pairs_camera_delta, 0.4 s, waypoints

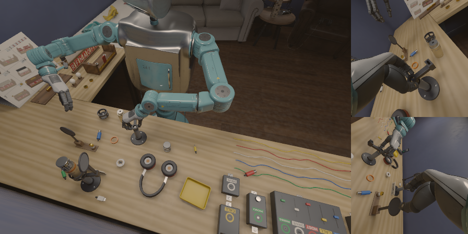R -491 -52 749, -7 86 51, 74 39 -55, 46, tips 15 16 124, 21 77 126, 4 78 126. L -207 45 838, -1 57 82, 99 -10 8, 25, tips 16 -25 125, 21 -64 126, 4 -65 125. Base. Camera 823, 0 -60 -80

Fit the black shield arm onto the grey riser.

R: position x=+1 y=+1 z=+0 rotation rx=-0.2 ry=+0.1 rz=+0.0 grip=+1 thumb thumb_x=+0 thumb_y=+0 thumb_z=+0 index index_x=+0 index_y=+0 index_z=+0 middle middle_x=+0 middle_y=+0 middle_z=+0 | L: position x=+0 y=+4 z=+5 grip=-15 thumb thumb_x=+1 thumb_y=-14 thumb_z=-3 index index_x=+0 index_y=+8 index_z=-2 middle middle_x=+0 middle_y=+4 middle_z=-1 | base forward=+0 left=+0 turn_left=+0.0
